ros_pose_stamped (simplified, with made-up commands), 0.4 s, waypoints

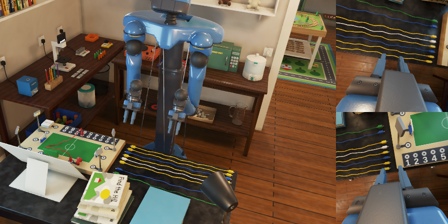R 443 -101 173, 54 0 -84, 0 -100 -1, 35. L 442 180 173, 53 0 -85, 0 -100 0, 35. Base. Camera 1933 494 1306, -81 -19 -55, -28 96 8
right_pose: {position: {x: 0.4426, y: -0.1008, z: 0.1731}, orientation: {x: -0.960, y: 0.001, z: -0.281, w: 0.002}}
right_gripper: {position: 0.0350}
left_pose: {position: {x: 0.4424, y: 0.1795, z: 0.1731}, orientation: {x: 0.961, y: -0.001, z: 0.277, w: 0.001}}
left_gripper: {position: 0.0350}
base: {forward: 0.0000, left: 0.0000, turn_left: 0.000}

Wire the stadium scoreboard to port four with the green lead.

right_pose: {position: {x: 0.4425, y: -0.1023, z: 0.1719}, orientation: {x: -0.961, y: 0.002, z: -0.276, w: -0.001}}
left_pose: {position: {x: 0.4418, y: 0.1793, z: 0.1735}, orientation: {x: 0.960, y: 0.000, z: 0.279, w: -0.001}}
base: {forward: 0.0011, left: 0.0495, turn_left: -0.001}
